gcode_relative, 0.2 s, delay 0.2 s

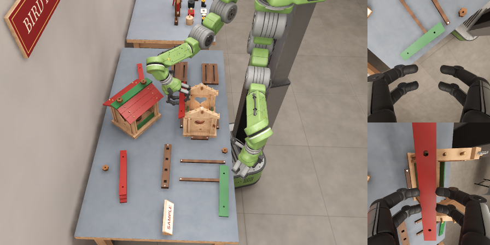R 383 105 171, -48 13 -87, -83 24 50, 26, tips 18 -22 129, 18 20 130, -18 20 130, -18 -22 130. L 234 559 204, 0 1 -100, -82 -57 0, 39, tips 18 28 131, 18 -27 131, -18 -27 130, -18 27 130. Base. Camera 629 1081 1254, -16 -60 -78, -97 23 1

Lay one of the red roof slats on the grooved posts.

T1 G91 G1 X-2.0 Y0.6 Z-4.2 A0.1 B0.2 C0.0 S11.4
T2 G91 G1 X0.0 Y0.0 Z0.0 A0.0 B0.0 C0.0 S38.7
